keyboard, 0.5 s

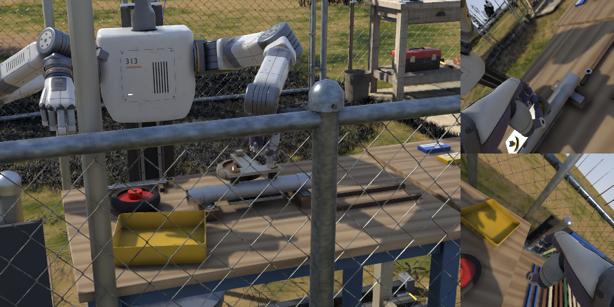R -377 429 1442, 0 100 0, 17 0 -99, 48, tips 15 15 124, 24 78 125, 6 79 125, -10 40 66, -21 39 60. L 90 549 1554, 0 100 0, -10 0 -99, 5, tips 18 -32 107, 18 -61 109, 6 -43 74, -9 -41 66, -21 -39 60. Base. Camera 651, -1 31 95, 100 2 0

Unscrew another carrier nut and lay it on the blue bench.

L> s1 q24 x5 thumb 1 -4 -3 index 0 5 -3 middle 0 0 -5 ring -1 0 -5 little 1 -1 -5
